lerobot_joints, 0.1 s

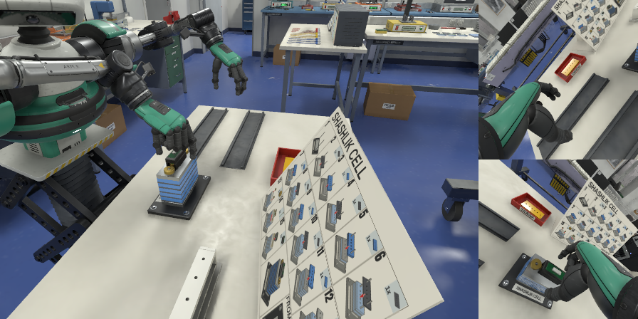R joints 125 36 -106 129 69 -75 91, 423 -22 136, 1 0 -100, 99 12 1, 49, tips 15 3 125, 15 91 126, 6 43 74, -10 41 64, -21 39 58. L joints 107 98 -80 131 88 -70 23, 415 322 182, 0 0 -100, -98 21 0, 77, tips 15 -1 124, 24 -93 125, 7 -93 126, -10 -40 66, -22 -39 59. Torso joints 229. Base. Camera 777 -516 496, -30 78 -54, 93 36 0
{"right_j1.pos": 124.9, "right_j2.pos": 36.1, "right_j3.pos": -105.7, "right_j4.pos": 129.0, "right_j5.pos": 69.0, "right_j6.pos": -74.8, "right_j7.pos": 90.9, "right_grip.pos": 51, "right_thumb_x.pos": 15.2, "right_thumb_y.pos": 3.1, "right_thumb_z.pos": 124.7, "right_index_x.pos": 15.1, "right_index_y.pos": 90.6, "right_index_z.pos": 125.8, "right_middle_x.pos": 6.2, "right_middle_y.pos": 43.4, "right_middle_z.pos": 73.9, "right_ring_x.pos": -9.6, "right_ring_y.pos": 41.2, "right_ring_z.pos": 64.1, "right_little_x.pos": -21.4, "right_little_y.pos": 38.8, "right_little_z.pos": 57.7, "left_j1.pos": 106.9, "left_j2.pos": 97.8, "left_j3.pos": -80.4, "left_j4.pos": 131.0, "left_j5.pos": 87.5, "left_j6.pos": -70.3, "left_j7.pos": 23.2, "left_grip.pos": 80, "left_thumb_x.pos": 14.9, "left_thumb_y.pos": -0.9, "left_thumb_z.pos": 124.4, "left_index_x.pos": 24.1, "left_index_y.pos": -92.5, "left_index_z.pos": 125.3, "left_middle_x.pos": 6.7, "left_middle_y.pos": -92.6, "left_middle_z.pos": 125.6, "left_ring_x.pos": -9.8, "left_ring_y.pos": -40.5, "left_ring_z.pos": 65.6, "left_little_x.pos": -21.6, "left_little_y.pos": -38.8, "left_little_z.pos": 59.4, "t1.pos": 229.3, "forward.pos": 0.0, "left.pos": 0.0, "turn_left.pos": 0.0}

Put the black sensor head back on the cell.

{"right_j1.pos": 125.1, "right_j2.pos": 36.1, "right_j3.pos": -105.4, "right_j4.pos": 128.9, "right_j5.pos": 69.5, "right_j6.pos": -74.9, "right_j7.pos": 90.6, "right_grip.pos": 51, "right_thumb_x.pos": 15.3, "right_thumb_y.pos": 3.5, "right_thumb_z.pos": 124.7, "right_index_x.pos": 15.1, "right_index_y.pos": 91.0, "right_index_z.pos": 125.8, "right_middle_x.pos": 6.1, "right_middle_y.pos": 43.2, "right_middle_z.pos": 74.3, "right_ring_x.pos": -9.6, "right_ring_y.pos": 40.2, "right_ring_z.pos": 65.1, "right_little_x.pos": -21.4, "right_little_y.pos": 38.8, "right_little_z.pos": 59.7, "left_j1.pos": 107.0, "left_j2.pos": 97.8, "left_j3.pos": -80.4, "left_j4.pos": 131.0, "left_j5.pos": 87.5, "left_j6.pos": -70.3, "left_j7.pos": 23.2, "left_grip.pos": 80, "left_thumb_x.pos": 15.0, "left_thumb_y.pos": -0.3, "left_thumb_z.pos": 124.4, "left_index_x.pos": 24.1, "left_index_y.pos": -92.7, "left_index_z.pos": 125.3, "left_middle_x.pos": 6.7, "left_middle_y.pos": -92.8, "left_middle_z.pos": 125.6, "left_ring_x.pos": -9.9, "left_ring_y.pos": -40.8, "left_ring_z.pos": 64.9, "left_little_x.pos": -21.4, "left_little_y.pos": -38.8, "left_little_z.pos": 59.4, "t1.pos": 229.3, "forward.pos": 0.1, "left.pos": 0.0, "turn_left.pos": 0.0}
